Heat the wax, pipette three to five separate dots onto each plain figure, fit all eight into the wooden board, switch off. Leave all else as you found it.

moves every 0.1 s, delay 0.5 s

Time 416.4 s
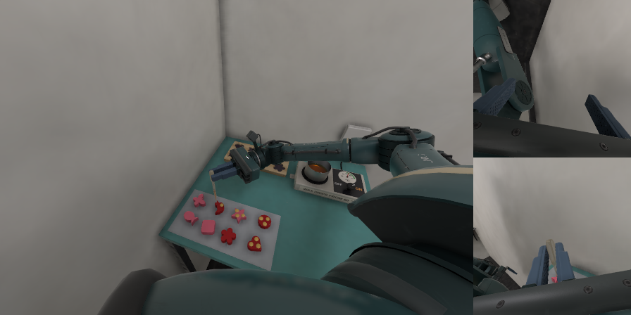C542 R484591334410503457457500590012e594559324 L437698202476581554406466509110e480586156 E473543

hold
hold
hold
hold
R503500494
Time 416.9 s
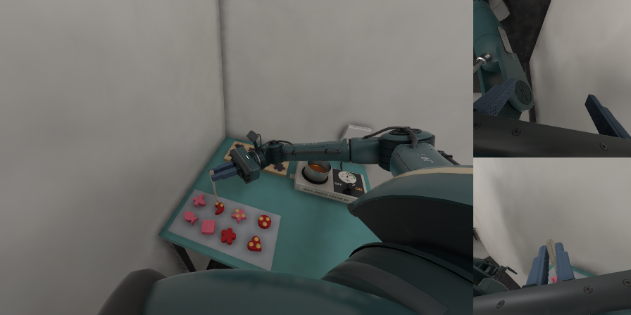C542 R484591334410503457457500590012e594559324 L437698202476581554406466509110e480586156 E473543

R505500488
R506500486
R505500487
R503500493
hold
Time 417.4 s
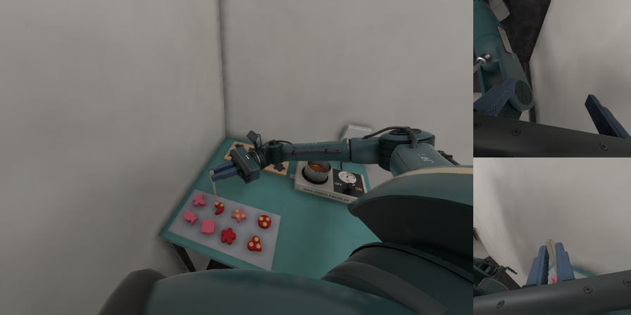C542 R485591333410503457457500590012e594559323 L437698202476581554406466509110e480586156 E473543

R500500500
hold
R500500499500500500508
hold
hold
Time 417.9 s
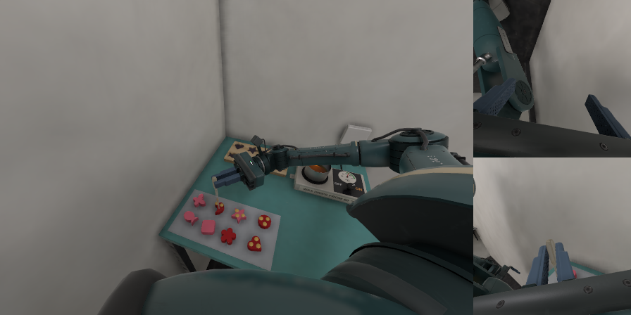C542 R487591328410503457457500590012e598558321 L437698202476581554406466509110e480586156 E473543

hold
hold
hold
R500500501500500500509
hold
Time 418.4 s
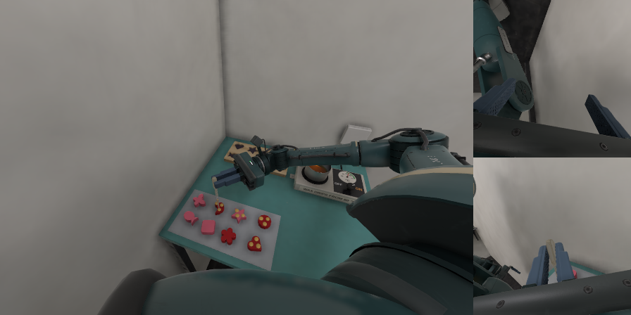C542 R487591328410503457457500590012e598558321 L437698202476581554406466509110e480586156 E473543

R500500500
hold
hold
R492498504
R484497508
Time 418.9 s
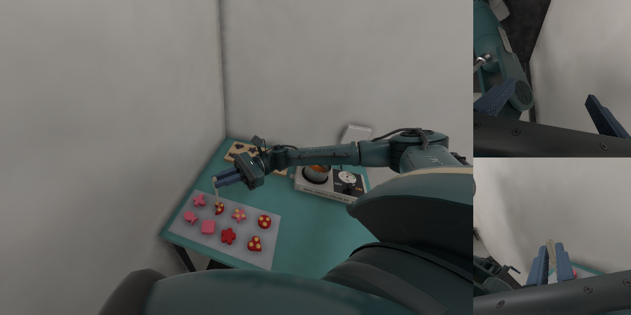C542 R487591328410503457457500590012e598558321 L437698202476581554406466509110e480586156 E473543

R475498512
R471500515
R474502513
R481503509
R490502505
hold
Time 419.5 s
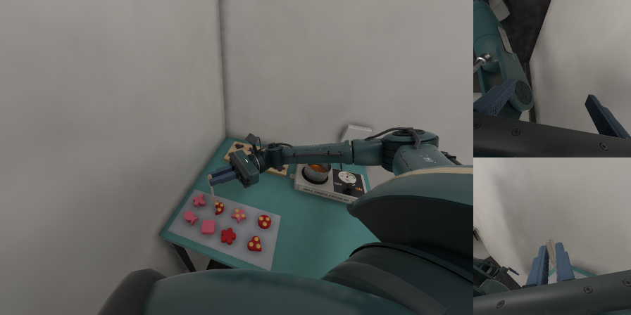C542 R481590331410503457457500590012e592560324 L437698202476581554406466509110e480586156 E473543

hold
hold
R500500500500500500508
hold
hold
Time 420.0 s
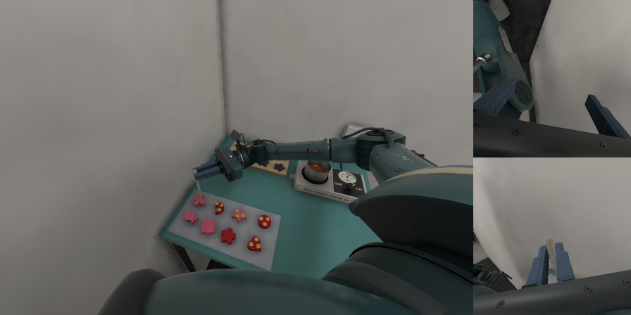C542 R472591335410503457457500590012e584562328 L437698202476581554406466509110e480586156 E473543

hold
hold
R500500500500500500509
hold
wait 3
R496500501
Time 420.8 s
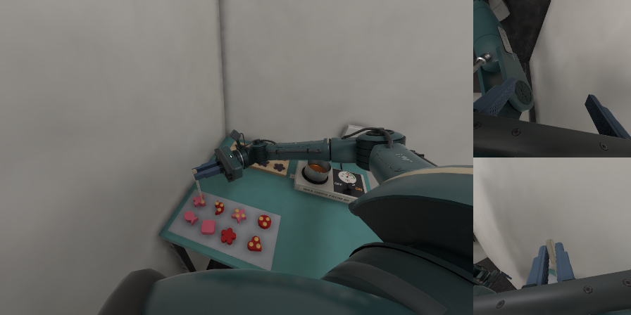C542 R472591335410503457457500590012e584562328 L437698202476581554406466509110e480586156 E473543

R491500503
R489499504
R491499503
R495500502
R498500501
hold
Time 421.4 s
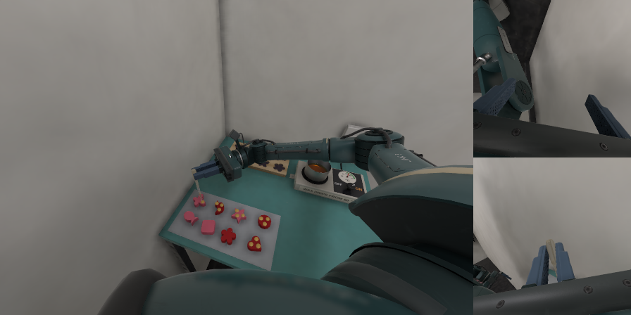C542 R470591336410503457457500590012e583563328 L437698202476581554406466509110e480586156 E473543

hold
R500500500500500500508
hold
hold
hold
hold
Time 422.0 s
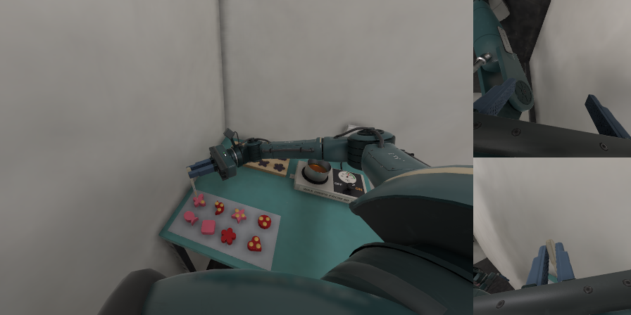C542 R468591337410503457457500590012e580563329 L437698202476581554406466509110e480586156 E473543

R500500499500500500509
hold
hold
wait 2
R502500505
R504500510
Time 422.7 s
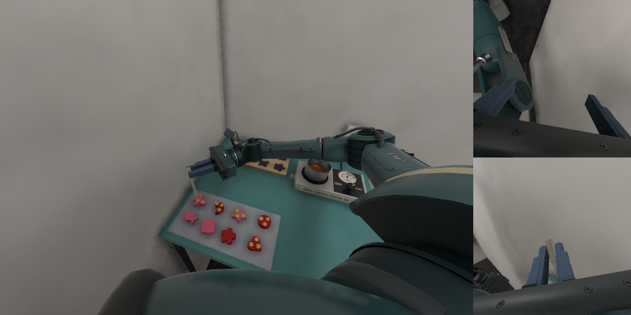C542 R468591337410503457457500590012e580563329 L437698202476581554406466509110e480586156 E473543

R505500511
R504500510
R502499506
R500499502
hold
hold
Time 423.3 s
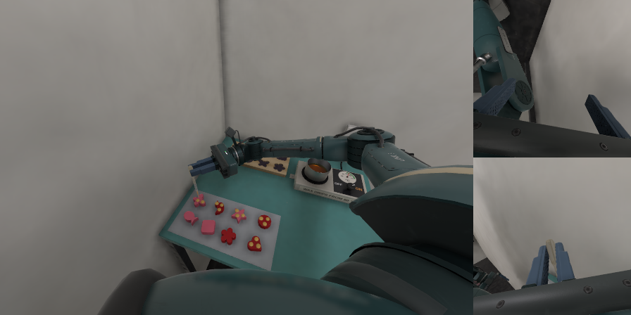C542 R469591340410503457457500590012e580563329 L437698202476581554406466509110e480586156 E473543

R500500500500500500508
hold
hold
hold
hold
R500500500500500500509
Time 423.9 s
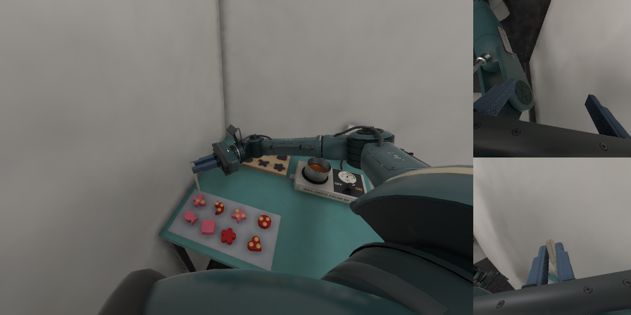C542 R469591342410503457457500590012e580563330 L437698202476581554406466509110e480586156 E473543

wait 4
R509494502
R520487504
R531479506
R538474507
R543472508
R545472509
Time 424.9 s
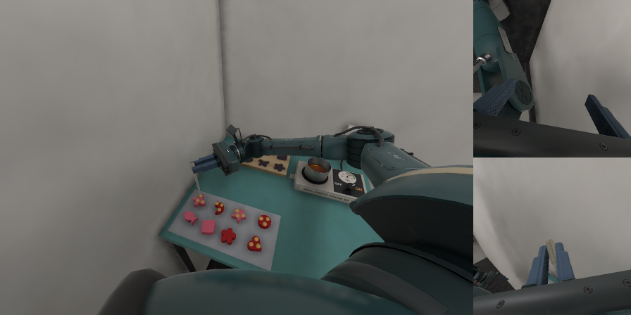C542 R471590342410503457457500590012e581562329 L437698202476581554406466509110e480586156 E473543

R546476509500501500500
R548479510500504500500
R551485510500507501500
R554491510500510501500
R556496511500512500500
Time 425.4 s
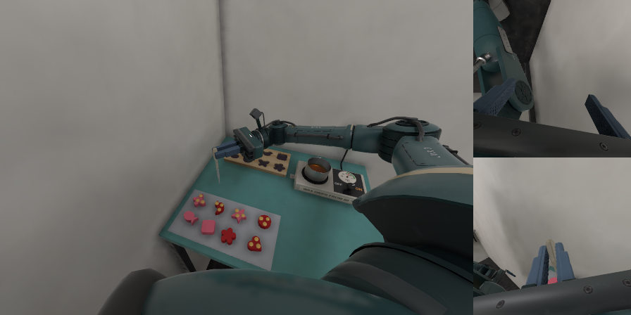C542 R491577346410503457457500590013e596553324 L437698202476581554406466509110e480586156 E473543

R556499511500512500500
R556500511500513500500
R556500512500513500500
R555500511500513500500
R555500512500513500500
